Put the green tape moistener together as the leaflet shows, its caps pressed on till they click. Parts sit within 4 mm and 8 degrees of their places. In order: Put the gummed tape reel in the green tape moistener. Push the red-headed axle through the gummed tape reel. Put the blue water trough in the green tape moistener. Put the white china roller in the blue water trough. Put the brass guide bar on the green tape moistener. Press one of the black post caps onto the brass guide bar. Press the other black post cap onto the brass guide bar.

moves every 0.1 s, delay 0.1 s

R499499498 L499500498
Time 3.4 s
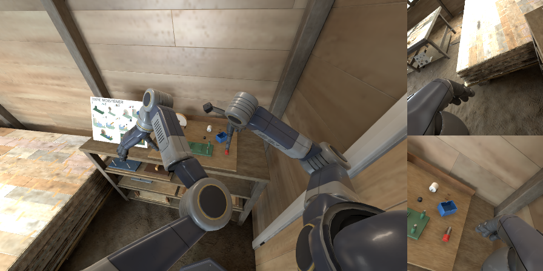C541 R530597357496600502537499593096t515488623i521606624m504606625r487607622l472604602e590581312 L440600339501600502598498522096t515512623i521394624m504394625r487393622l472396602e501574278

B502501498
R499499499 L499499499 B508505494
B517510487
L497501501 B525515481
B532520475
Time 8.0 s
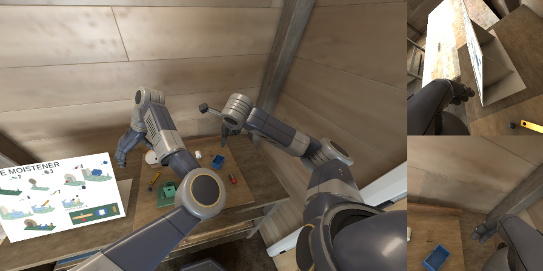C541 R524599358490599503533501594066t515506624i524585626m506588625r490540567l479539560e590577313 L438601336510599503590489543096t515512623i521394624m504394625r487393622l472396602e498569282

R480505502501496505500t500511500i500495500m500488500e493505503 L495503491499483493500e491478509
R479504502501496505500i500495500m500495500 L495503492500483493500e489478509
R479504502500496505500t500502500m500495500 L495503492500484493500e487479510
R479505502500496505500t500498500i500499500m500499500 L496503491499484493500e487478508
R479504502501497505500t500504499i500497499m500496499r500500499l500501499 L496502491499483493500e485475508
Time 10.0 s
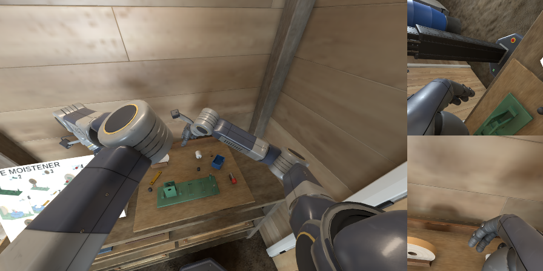C541 R477610366454589496502505600036t515521624i524572625m506573625r490540566l478539560e570592318 L433608323541584537472473592096t515512623i521394624m504394625r487393622l472396602e472539294

R479504502501496505500e491503501 L498502492499484493500
R479505502500496505500e491503501 L498502492500483493500
R480505503500496505500e490505500 L498502492500483493500
R480505503501497506500e490505500 L498503493499484493500
R480505502501497506500 L498503493499484493500e485494501
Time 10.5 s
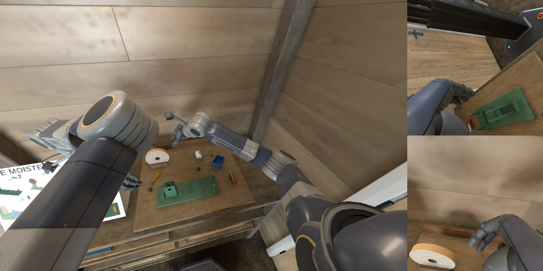C541 R465613368447584493494505600036t515521624i524572625m506573625r490540566l478539560e564594318 L432609320538579549441480578096t515512623i521394624m504394625r487393622l472396602e466535295

R480505502501496505500 L498502492499484493500e486492500
R480505503501496505500 L498502492500484493500
R480505502500497505500 L499503492500483493500
R480506502500497505500 L499503492499483493500
R480506503501496505500 L498502491499484493500
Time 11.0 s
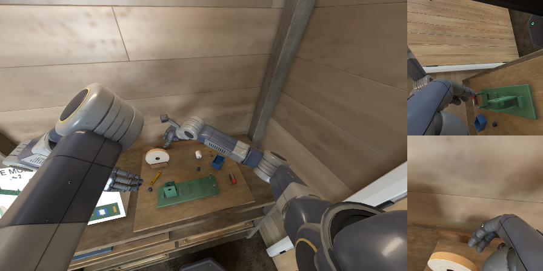C541 R454616370439579490487503599036t515521624i524572625m506573625r490540566l478539560e559597318 L431610316531575559417491556096t515512623i521394624m504394625r487393622l472396602e460532296

R481506503501496505500 L498502491500484493500
R483507502501497504500 L498503492500484493500
R485507501501498504500 L499503492499484493500
R486507501500498504500 L498503491499484493500
R489508502500498503500 L498503490500484493500
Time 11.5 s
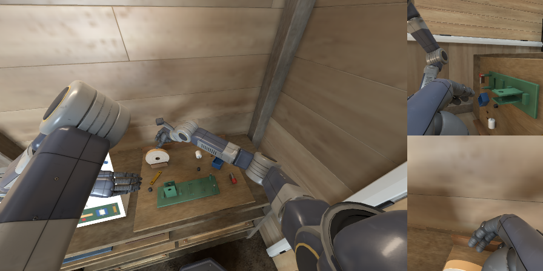C541 R443620371434574486480501598036t515521624i524572625m506573625r490540566l478539560e552599318 L429612313521572566404504527096t515512623i521394624m504394625r487393622l472396602e454531296

R491508501500498502500 L499503490500484493500
R494508500500499502500 L499503491499486494500
R497508499e497501500 L499503493499489495500e487496498
R500508499e499500500 L499502494500491496500
R501504499 L499500496500494497500
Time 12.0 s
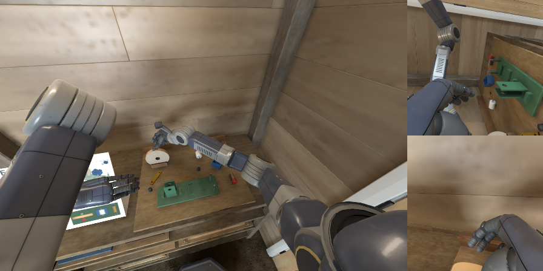C541 R438625372431571484477500597036t515521624i524572625m506573625r490540566l478539560e549600317 L428614309511571570401516499096t515512623i521394624m504394625r487393622l472396602e447531296

R501502499 L500500497
hold
hold
hold
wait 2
R501498498 L501499498
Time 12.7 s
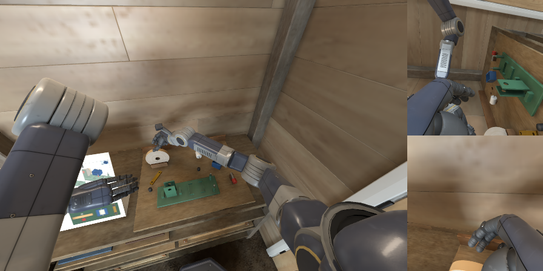C541 R438626372431571484478500597036t515521624i524572625m506573625r490540566l478539560e549600317 L427614308509571570402519494096t515512623i521394624m504394625r487393622l472396602e445531296

R501498497
L501499499
hold
hold
R500508499
R500517499
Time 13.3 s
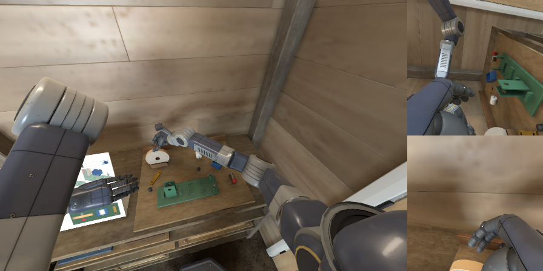C541 R438626372431571484478500597036t515521624i524572625m506573625r490540566l478539560e549600317 L428614308509571570402519494096t515512623i521394624m504394625r487393622l472396602e445530296

R500519499
R501518499
R501516499500501500500
R501513499
R501507499
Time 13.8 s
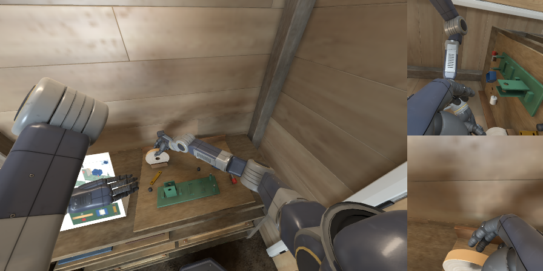C541 R438636372431571484478500598036t515521624i524572625m506573625r490540566l478539560e548604314 L428614308509571570402519494096t515512623i521394624m504394625r487393622l472396602e445530296

R501502499
Rr500500501
Rt500504500i500496500m500497500
Rt500512500i500489500m500489500
Ri500489500m500489500
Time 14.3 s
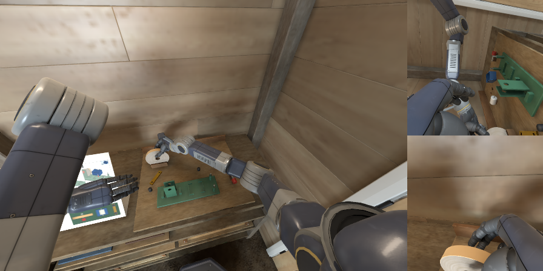C541 R438638372431571485478500598033t515523624i524570625m506571625r490540566l478539560e547605314 L427614308509571570402519494096t515512623i521394624m504394625r487393622l472396602e445530296

Rt500511500i500489500m500488500l500500499
Rt500503499i499498499m500499499
Rt501513495i499494497m500496497r500501498l501500498
Rt503524490i498490496m500492495r500500497l501500497
Rt503527489i498487496m500489495r500500497
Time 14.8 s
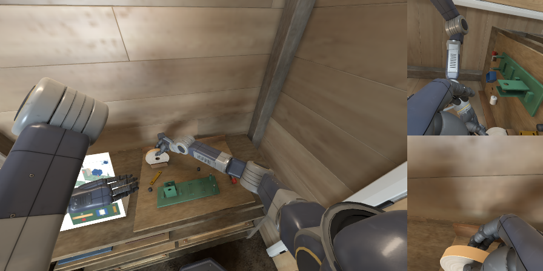C541 R438638372431571485478500598014t515533624i524561625m506562624r490540565l479539559e547605314 L428614308509571570402519494096t515512623i521394624m504394625r487393622l472396602e445530296

Ri498487495m499488495r500500497l501500497
Ri498486495r500500497
Rt503526489r500500497l500500498
Rr500500497l500500498
hold
R500497499r500501497l500501498
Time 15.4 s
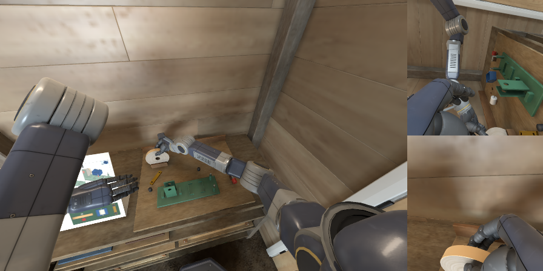C541 R438638372431571485478500598012t515534623i524561625m506561624r490540560l479540554e547605314 L428614308509571570402519494096t515512623i521394624m504394625r487393622l472396602e445530296

R500489499
R501479498e503491506
R503469495i497486495r500501499l500501498e506489508
R506462490e509490506
R513464478e517497501
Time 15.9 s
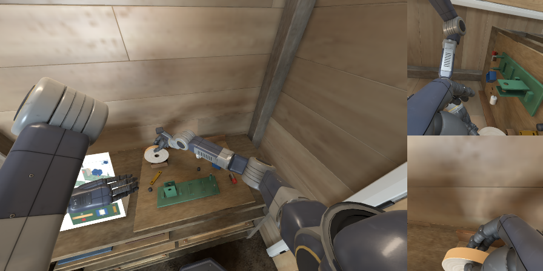C541 R439628371431571485478500598012t514534623i524561625m505561624r490541557l478541552e549602315 L428614307509571570402519494096t515512623i521394624m504394625r487393622l472396602e446530296

R520471466r499501499e523505495
R523477460e525510491
R523480458500499500500e523510490
R523482457e522510489
R524483458e520509489
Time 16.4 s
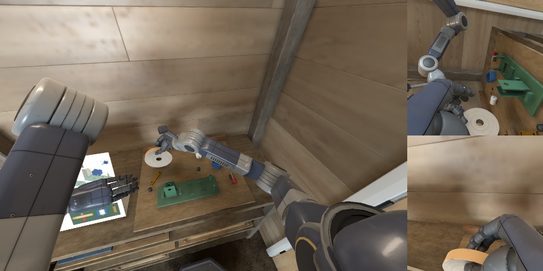C541 R450614352431571485479499598012t515534623i523561625m505561624r490542556l478541551e561605313 L427614308509571570402519494096t515512623i521394624m504394625r487393622l472396602e445531296

R524484458e518508489
R523486458e516508488
R521491461e514508488
R517497467e512509487
R511505479
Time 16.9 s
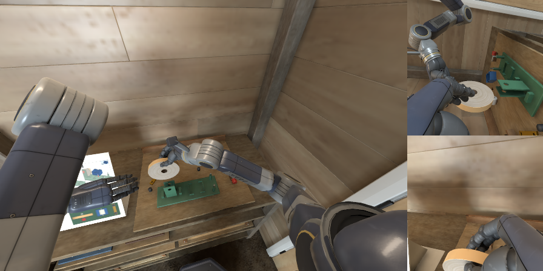C541 R462607331431571485479499598012t515534623i523561625m505561624r490542556l478541551e571610306 L427614308509571570402519494096t515512623i521394624m504394625r487393622l472396602e445530296

R505512490
R501509496
hold
hold
hold
hold
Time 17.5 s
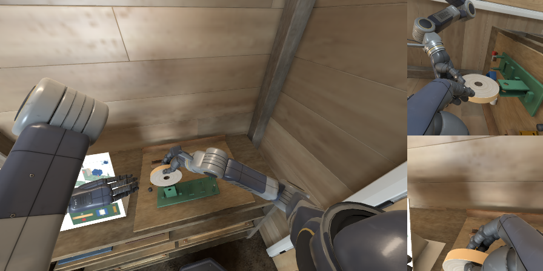C541 R464610327431571484478500598012t515534623i523561625m505561624r490542556l478541551e573614301 L427614308509571570402519494096t515512623i521394624m504394625r487393622l472396602e445531296

hold
R500500499
R499502500
R499503499
R500503499
R501503499
R501504499
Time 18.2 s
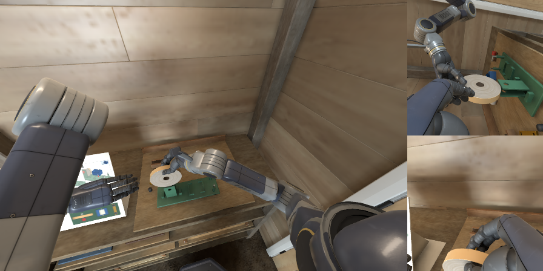C541 R464612327431571484478500597012t515534623i523561625m505561624r490542556l478541551e573615300 L427614308509571570402519494096t515512623i521394624m504394625r487393622l472396602e445531296

R500504499
R500503499
R501502499
hold
hold
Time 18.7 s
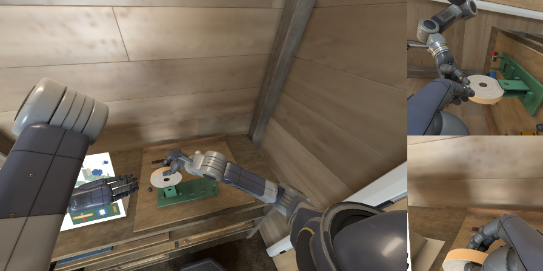C541 R464614327431571484478500598012t515534623i523561625m505561624r490542556l478541551e573616298 L427614308509571570402519494096t515512623i521394624m504394625r487393622l472396602e445531296

hold
R500507498500501500500
R500516498501502500500e502509489
R501522499e503511485
R501524499500501500500e503511482
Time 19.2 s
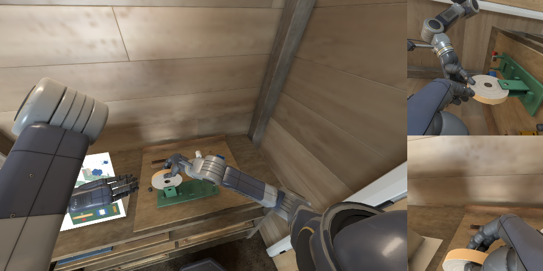C541 R464619327431571486479499598012t515534623i523561625m505561624r490542556l478541551e574618296 L427614308509571570402519494096t515512623i521394624m504394625r487393622l472396602e445530296

R500524498e503510483
R500522498e503508486
R501517499e502506489
R501511499e502503493
R500505499e501501497
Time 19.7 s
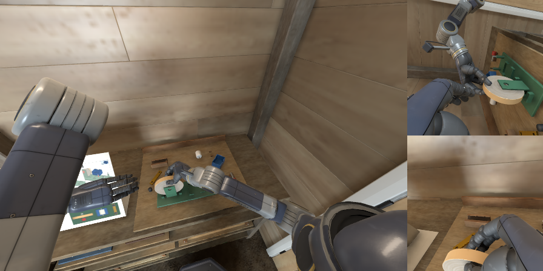C541 R464631327431571486480500598012t514534623i523561625m505561624r490542556l478541551e575623287 L427614308509571570402519494096t515512623i521394624m504394625r487393622l472396602e445531296

R500501499
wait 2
Rt502513496i499492498m500494498
Rt501500500i500499500m500499500
Rt500499500i500501500m500501500
Rt500498500i500503500m500503500
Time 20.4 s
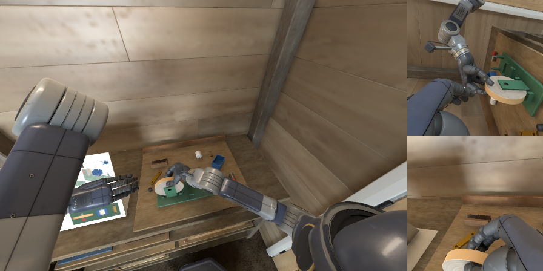C541 R464632327431571486480500598014t515533624i524561625m506562625r490542556l478541551e575624286 L427614308509571570402519494096t515512623i521394624m504394625r487393622l472396602e445531296

Rt500497500i500504500m500504500
Rt500495500i500505500m500505500r500499502l500499501
Ri500504500r501497503l501498505
Ri500503500r500499506
Rt501498500m501501500r500499504
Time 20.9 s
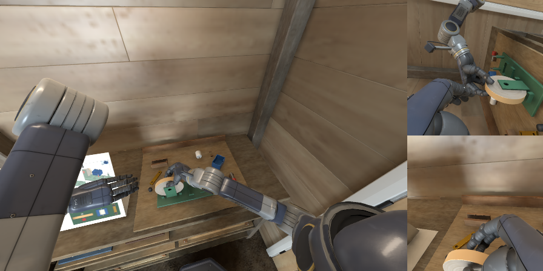C541 R464632327431571486480500598025t514527624i524567625m506567625r490541558l478540552e575624286 L427614308509571570402519494096t515512623i521394624m504394625r487393622l472396602e445531296

Rr500499503l500500502
R501497499r500500502l500500502
R501493499r500500502
R500488499m500500501r500500502l500500502
R500484499r500500502
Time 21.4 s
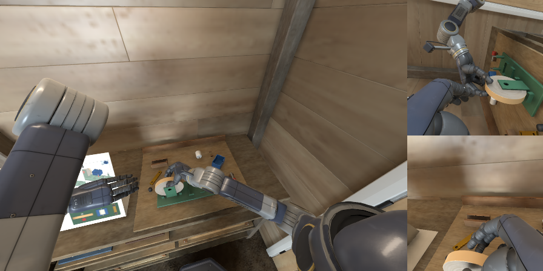C541 R464630327431571486480500598028t515525624i524568625m506568625r490540563l478539557e575624287 L427614308509571570402519494096t515512623i521394624m504394625r487393622l472396602e445531296

R500484499l500500502e499494512
R500487498r500501501e499495510
R500491498r500501501l501500501e499497506
Re500498503
hold
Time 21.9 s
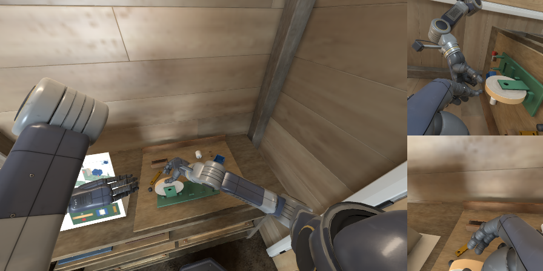C541 R464623327431571486480500598028t515525624i524568625m506568626r490540565l478539559e574621291 L427614308509571570402519494096t515512623i521394624m504394625r487393622l472396602e445531296

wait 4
R500500500
hold
hold
hold
Rt500499501i500502501m500500499
Rt500491502i499511502m499492494
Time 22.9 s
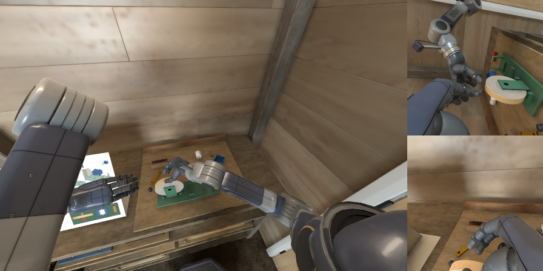C541 R464623327431571486480500598028t515525624i524568625m506568626r490540566l479539560e574621292 L427614308509571570402519494096t515512623i521394624m504394625r487393622l472396602e445531296

Rt500478502i497523502m499481478
Rt500472500i495528499m499478463
Rt500472497i495526496m499487461
Rt500482497m500494475
Ri496508498m501498489
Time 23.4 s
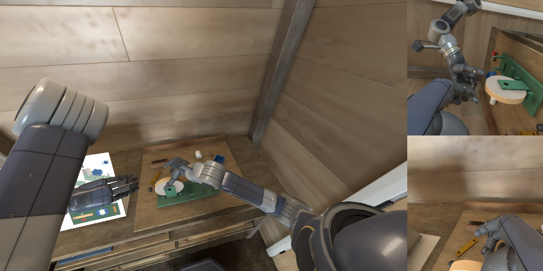C541 R464623327431571486480500598064t515494625i519601625m505545584r490540566l479539560e574621292 L427614308509571570402519494096t515512623i521394624m504394625r487393622l472396602e445531296

Rm501499494
hold
Re496506494
Re489515484
Re483519478
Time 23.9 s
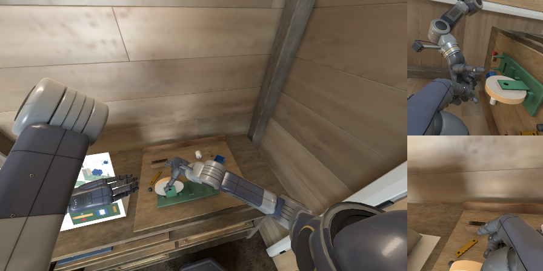C541 R464623327431571486480500598071t515488623i516604624m506544575r490540566l479539560e573622290 L427614308509571570402519494096t515512623i521394624m504394625r487393622l472396602e445531296

Re481518476
Re481516477
Re481514478
Re482511480
Re483509483
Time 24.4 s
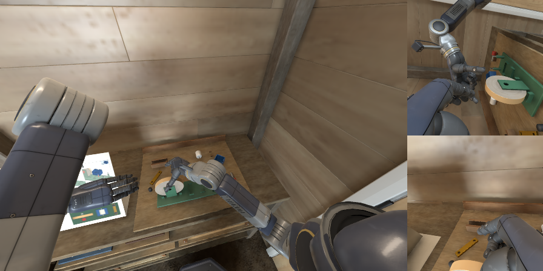C541 R464623327431571486480500598071t515488623i516604624m506544575r490540566l479539560e563631278 L427614308509571570402519494096t515512623i521394624m504394625r487393622l472396602e445531296

Re485507485
R502499499501500500500t500504501i499495501e488505488
R508494501504497498500t500511501i499488501e495502496
R515491502506494496500t500514501i500488501e502500502
R521494504509491495500t500513500i500493499e506499499 L501499499
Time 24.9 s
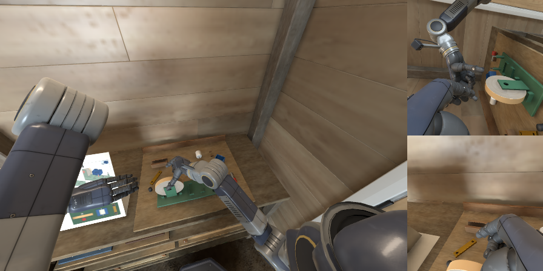C541 R466622328433573487477496597058t515496625i515594627m506544575r490540566l479539560e556634271 L427614308509571570402519494096t515512623i521394624m504394625r487393622l472396602e445531296

R524500504511489494500t500511500i500492499e507501493
R525504503511489493500t500512500i500490500
R524506503511489492500t500513500i500488500
R523506503512488492500t500511500i500488500
R523507503512488493500t500501500i500497500m500500499
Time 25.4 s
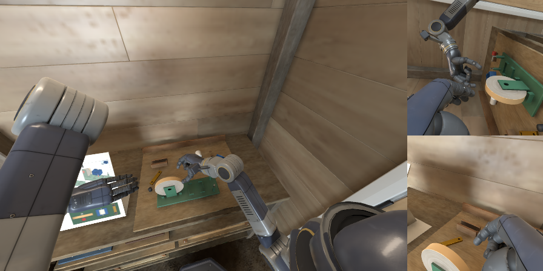C541 R479623330446583490456482588032t515515625i515579626m506544575r490540566l479539560e559635267 L427614308509571570402519494096t515512623i521394624m504394625r487393622l472396602e445530296

R523507503511488493500t500511498i501488498m500500497r500500498l500500498
R523507502511488492500t500502500i500497500m500499500r500499500l500499500
R523508502512488492500t500503500m500500501r500500501l500500501
R522508503512489493500t500506499i500494499m500500501r500500501l501500500
R521507503511489493500t500499500i500501500l500501500
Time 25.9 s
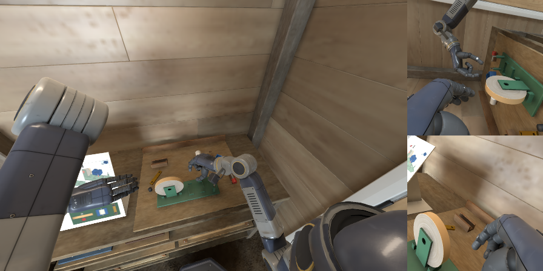C541 R492628332459591499435471570022t515521624i515572625m506543574r490540566l479539560e560636262 L427614308509571570402519494096t515512623i521394624m504394625r487393622l472396602e445530296

R521507502511488492500t500499500
R522508502512488492500
R521507502512488492500
R521507502512488492500l500499500
R522508502511489492500
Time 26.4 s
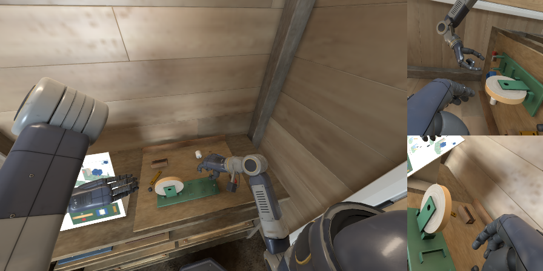C541 R504632335472595512417469547022t515521624i515573625m506544574r490540566l479540559e560636259 L427614308509571570402519494096t515512623i521394624m504394625r487393622l472396602e445530296

R522508502511489493500
R521508502511488493500
R522508502511488492500e506499499
R523508502512488492500e506499499
R523508502512488492500
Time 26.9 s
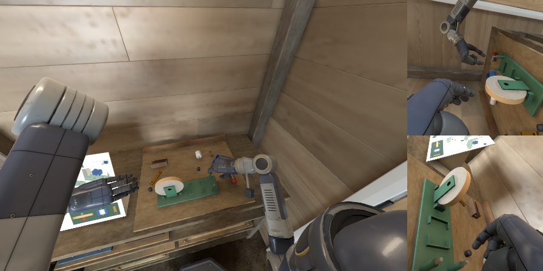C541 R517637337481594528405474520022t515521624i515573625m506544574r490540566l478539559e561636257 L427614308509571570402519494096t515512623i521394624m504394625r487393622l472396602e445530296

R523508502511489493500
R523509502511489493500
R524511502511488492500
R525512502512488492500
R525512503511489493500
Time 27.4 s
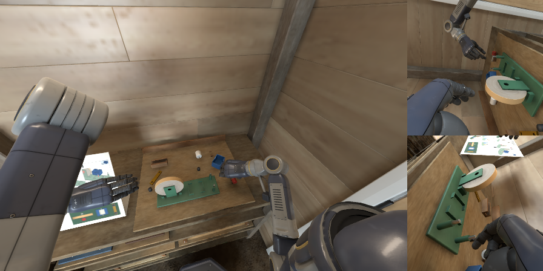C541 R530642339485588544401487494022t515521624i515573625m506544574r490540566l478539559e561636256 L427614308509571570402519494096t515512623i521394624m504394625r487393622l472396602e445530296

R524513502510490493500
R521515502509491494500
R514518501506494496500
R508517500503497497500
R503509499
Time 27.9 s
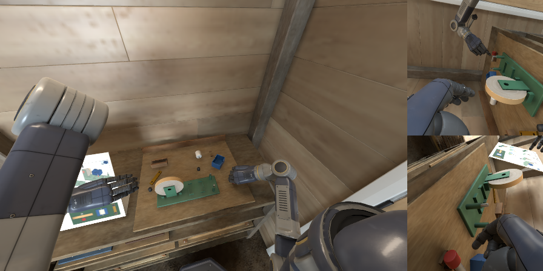C541 R541651341486582556403499477022t515521624i515573625m506544574r490540566l478539559e560636254 L427614308509571570402519494096t515512623i521394624m504394625r487393622l472396602e445530296

R501502499
R500500499500500500500
hold
R500501499
R500507499501500500500
R499513498
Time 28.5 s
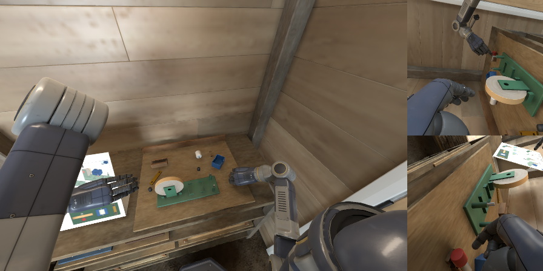C541 R541653341486582556403500477022t515521624i515573625m506544574r490540566l478539559e559636254 L427614308509571570402519494096t515512623i521394624m504394625r487393622l472396602e445530296

R499514498
R500511499500501499500
R500505499
R500501499
hold
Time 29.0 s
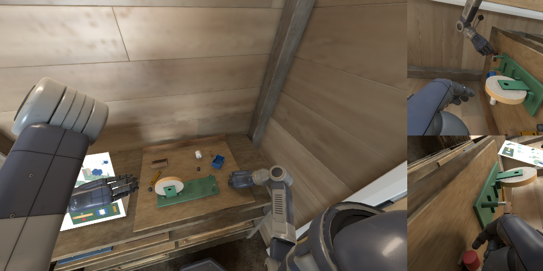C541 R541659341487581557403500477022t515521624i515573625m506544574r490540566l478539559e556637252 L427614308509571570402519494096t515512623i521394624m504394625r487393622l472396602e445530296

Rt500504500i500495500
Rt500511500i500489500
Rt500511500i500488500
Rt500502500i500497499
Rt501508498i501491497m500500498r500500498l500501498
Rt502517495i503484494m500500497r500500497l501500497
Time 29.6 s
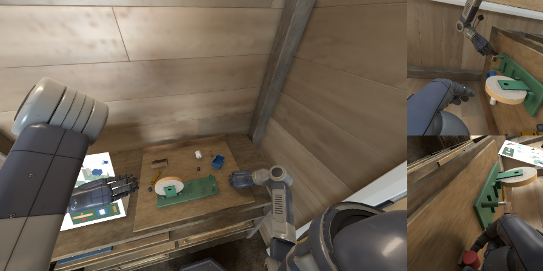C541 R541659341487581557403500478011t515528624i515565625m506544574r490540566l478539559e556637252 L427614308509571570402519494096t515512623i521394624m504394625r487393622l472396602e445530296

Rt502521493i503481493m500500497l501501497
Rt502521493m500500497r500500497l501501497
Ri503481493m500500497r500500497
Rm500500497l500500498
Rm500500497r500500497l500500498
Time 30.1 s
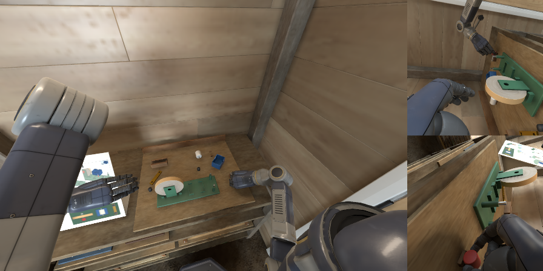C541 R541659341487581557403500478008t515530624i516563625m506544569r490540561l479540555e556637252 L427614308509571570402519494096t515512623i521394624m504394625r487393622l472396602e445530296

R500497499
R500489499m500500497r500501497l500501498
R497479498
R489470494m500500497l500501498
R480466489m500501498r499501499
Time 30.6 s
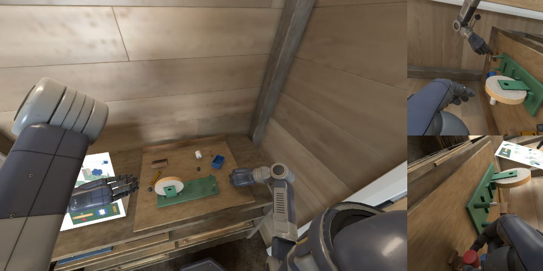C541 R540652341487581557403501478008t515530624i517563625m506544565r490541558l479541552e557637252 L427614308509571570402519494096t515512623i521394624m504394625r487393622l472396602e445530296

R470470484
R461476480
R457482478m500500499r500501499
R456486477
R455488477
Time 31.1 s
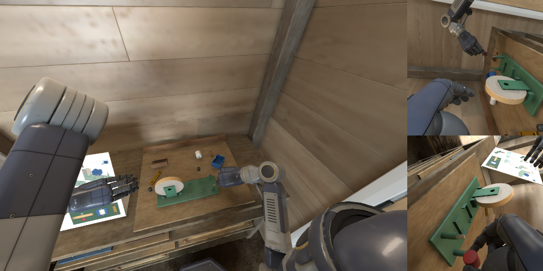C541 R521639331488581557403501478009t515530624i517563625m506545563r490542556l478541551e552637250 L427614308509571570402519494096t515512623i521394624m504394625r487393622l472396602e445530296

R455489477
R455489477e492499490
R456488477500499501500e499499496
R456488477
R456489477
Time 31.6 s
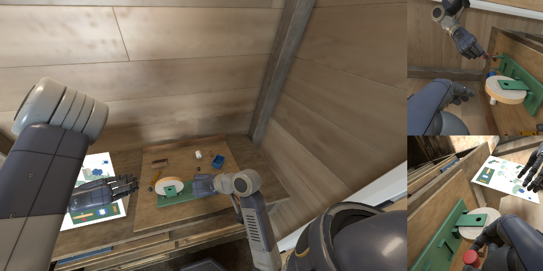C541 R496633319487582556403500477009t515530624i517563625m506545563r490542556l478541551e547637244 L427614308509571570402519494096t515512623i521394624m504394625r487393622l472396602e445530296

R456491477500500500500
R456494478e537493568
R457503479e514492554
R462513481e496496523
R478524488e497502489
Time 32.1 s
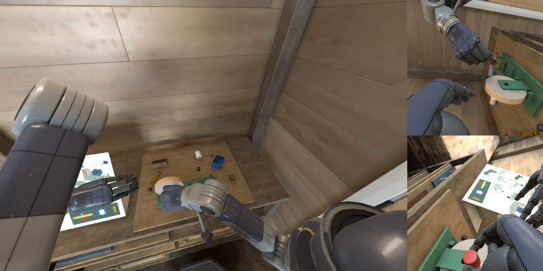C541 R471632307488582556403501477009t515530624i517563625m506545563r490542556l478541551e560634267 L427614308509571570402518494096t515512623i521394624m504394625r487393622l472396602e445530296

R492530497500500501500e505504475
R498524505e509501490
R500515509e507498505
R500508507
hold
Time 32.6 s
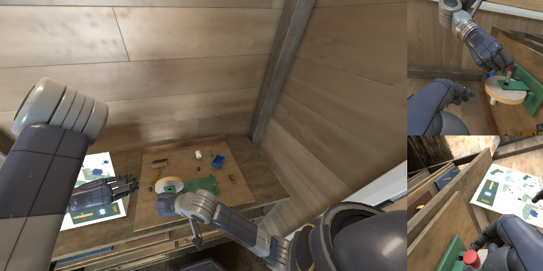C541 R467643308487582556403500477009t515530624i517563625m506545563r490542556l478541551e562635265 L427614308509571570402519494096t515512623i521394624m504394625r487393622l472396602e445530296

Rt503520493r500501499
hold
hold
hold
hold
R501500500501501500500
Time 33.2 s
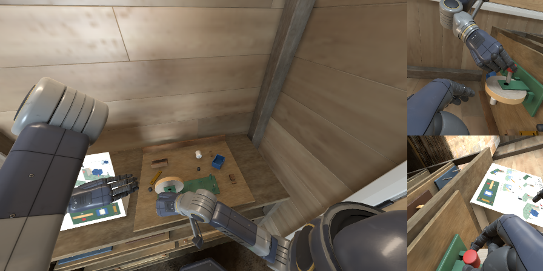C541 R467643308487582556403500477009t516531624i517563625m506545563r490543556l478541551e562635265 L427614308509571570402519494096t515512623i521394624m504394625r487393622l472396602e445530296

R501500501
R500499501501501501500
R500499500502501501500
R501500500502501500500
R501500500502501500500
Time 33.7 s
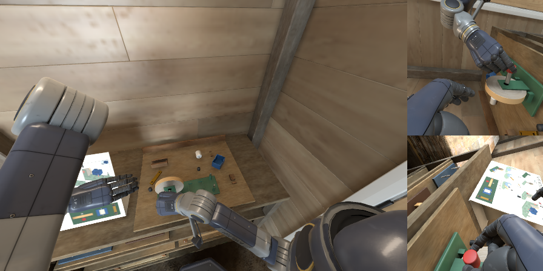C541 R467643309487581558402500479009t516531624i517563625m506545563r490543556l478541551e563635264 L427614308509571570402519494096t515512623i521394624m504394625r487393622l472396602e445530296

R500500501
R500499502501501500500
R500499503
R500500504
R499500504
